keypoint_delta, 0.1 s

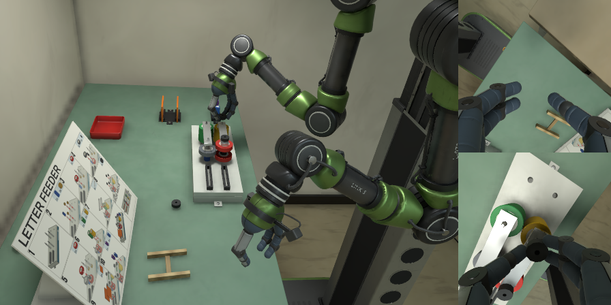R 29 620 1159, 2 100 1, 76 -2 65, 19, tips 0 -17 145, 12 19 146, -12 19 146. L 106 594 528, 0 100 0, -78 0 -63, 34, tips 0 26 146, 12 -25 146, -12 -25 147. Base. Camera 773, 5 55 83, 100 -9 0

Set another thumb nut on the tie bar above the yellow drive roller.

R498505499514500511492499492t500510496i500491497m500491497 L500500500503500503496500497t500500500i500500500m500500500 B500500500
